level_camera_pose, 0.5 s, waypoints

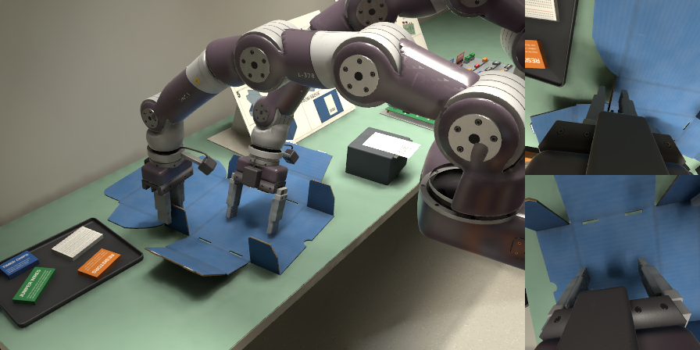R -20 682 935, -19 94 -29, -84 0 54, 90. L -182 656 923, -2 100 1, 54 0 84, 27. Base. Camera 701, 0 52 85, 100 0 0
R495671484481594471416500554090 L454664481498600501554500584027 B500500500

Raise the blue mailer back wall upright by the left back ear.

R495673484481594471416500554090 L454664481498600501554500584017
